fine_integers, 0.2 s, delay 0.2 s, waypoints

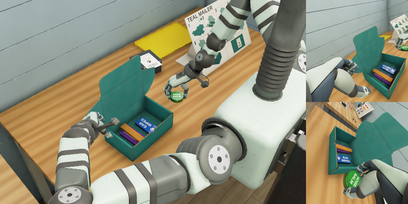R 434 -156 135, -1 0 -100, 75 66 -1, 47, tips 13 8 105, 17 68 105, 3 68 105, -11 62 102. L 446 197 235, -9 -51 -85, -95 30 -8, 55, tips 12 -6 104, 18 -73 105, 3 -73 105, -10 -73 102. Base. Camera -121 587 1010, 48 -52 -70, -74 -68 0
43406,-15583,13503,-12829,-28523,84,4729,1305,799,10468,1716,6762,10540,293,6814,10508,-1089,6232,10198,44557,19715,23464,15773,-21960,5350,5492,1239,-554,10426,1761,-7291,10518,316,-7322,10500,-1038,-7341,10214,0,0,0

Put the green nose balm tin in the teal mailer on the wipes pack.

45970,-9198,13373,-4830,-30887,28,3280,1269,2700,10217,1677,5679,10419,331,6146,10393,-1058,6019,10133,46332,19927,24776,18978,-15873,5754,5505,1213,-549,10422,1734,-7302,10510,319,-7339,10502,-1026,-7317,10206,-6,-27,0
